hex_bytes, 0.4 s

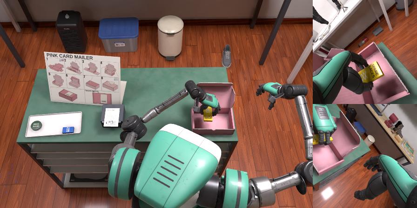R 495 1156 777, -1 100 -1, -40 1 92, 75, tips 15 1 124, 21 92 126, 4 92 126, -13 93 122, -28 94 108. L 245 1283 787, -1 100 1, -100 -1 3, 40, tips 15 -15 124, 24 -70 126, 6 -71 125, -10 -42 56, -22 -42 51. Base. Camera 2237, -2 83 55, 100 2 0

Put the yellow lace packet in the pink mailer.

80080080080080080037780080080080080080080080080080080080080080080082580BA6C800800800BD38008008008008008008008008007FB7F07FA800800800800800800
